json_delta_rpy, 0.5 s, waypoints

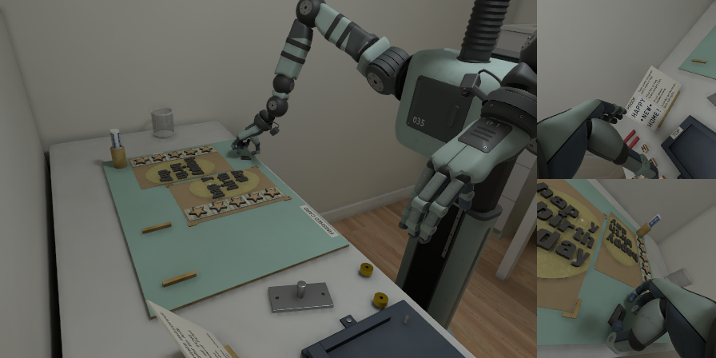R 360 -502 27, 0 0 -100, 85 -53 0, 22, tips 14 15 91, 13 64 91, 5 37 62, -9 34 55. L 504 295 347, 0 0 -100, -100 0 0, 81, tips 13 10 103, 18 -89 104, 3 -89 105, -11 -90 102. Base. Camera 856 492 584, -44 -74 -50, -87 49 5

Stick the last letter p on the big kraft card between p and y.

{"right": {"position": {"x": -0.1, "y": -0.2, "z": -21.3}, "grip": 0.35, "thumb": {"thumb_x": -0.8, "thumb_y": -3.4, "thumb_z": 0.0}, "index": {"index_x": -0.9, "index_y": 3.2, "index_z": 0.0}, "middle": {"middle_x": 0.0, "middle_y": 0.0, "middle_z": 0.1}, "ring": {"ring_x": 0.0, "ring_y": -0.5, "ring_z": -0.2}}}
